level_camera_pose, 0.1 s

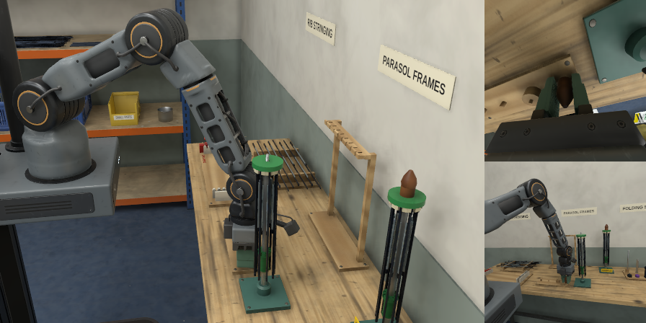R 10 627 876, 0 100 0, -7 0 -100, 22. Camera 654, 0 41 91, 100 0 0
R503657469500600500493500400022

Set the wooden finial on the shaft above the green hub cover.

R503652469500600500493500400000
